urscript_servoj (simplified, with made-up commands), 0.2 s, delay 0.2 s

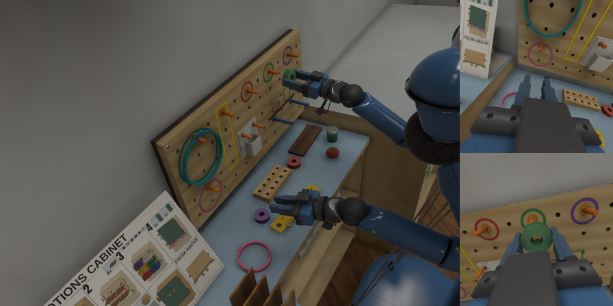R joints -14 -2 130 -26 -35 20, 591 -150 399, 99 -2 11, -2 -100 -1, 57. L joints 5 -35 138 -8 -26 8, 432 257 228, 96 14 -24, 14 -99 0, 25. Torso joints 664. Base. Camera 37 819 1016, 53 -56 -64, -80 -57 -17
right: servoj([-0.2360, -0.0269, 2.2763, -0.4505, -0.6144, 0.3558])
right: rq_move(101)
left: servoj([0.0811, -0.6189, 2.4014, -0.1315, -0.4582, 0.1331])
left: rq_move(188)
set_torso([0.664])
set_base([0.000, 0.000, 0.0000])

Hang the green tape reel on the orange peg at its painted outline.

right: servoj([-0.2504, 0.0087, 2.2402, -0.5136, -0.5622, 0.4007])
right: rq_move(117)
left: servoj([0.0814, -0.6194, 2.4016, -0.1304, -0.4577, 0.1321])
